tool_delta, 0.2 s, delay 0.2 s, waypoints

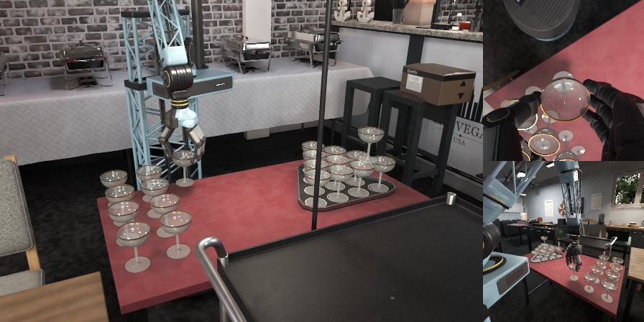R -216 539 1350, 0 100 -1, 99 0 -17, 80, tips 0 -49 176, 30 44 178, 0 54 179, -30 46 178. Base. Camera 689, 0 39 92, 100 1 0

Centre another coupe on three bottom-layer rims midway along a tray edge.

R526589472500500491485t500509499i500496500m500495500r500498500
